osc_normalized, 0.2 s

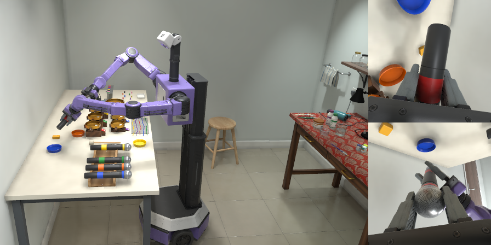R 634 -100 237, 65 59 -48, -70 71 -7, 47. L 733 -30 156, 45 -49 -75, 72 -30 62, 38. Base. Camera 678 2041 1025, -30 -87 -39, -95 31 6

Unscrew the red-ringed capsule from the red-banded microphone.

[-0.001, 0.003, 0.004, -0.401, -0.362, 0.306, 0.21, -0.001, 0.001, -0.004, -0.002, 0.005, 0.003, 1.00, 0.000, 0.000, 0.000]
